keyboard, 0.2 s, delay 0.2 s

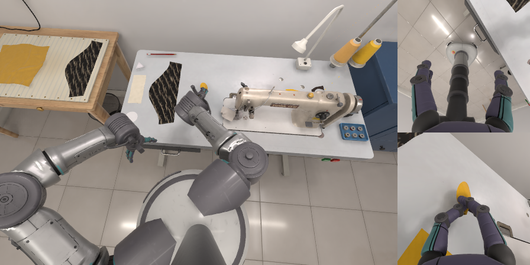R 20 769 541, 20 47 86, 80 -59 14, 0, tips 0 2 95, 8 -3 97, -8 7 98. L -186 579 173, 0 100 0, 76 0 65, 83, tips 0 50 96, 8 -49 97, -8 -49 97. Camera 819, 0 93 37, 100 0 0

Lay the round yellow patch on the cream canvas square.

R> d18 r2 s20 e7
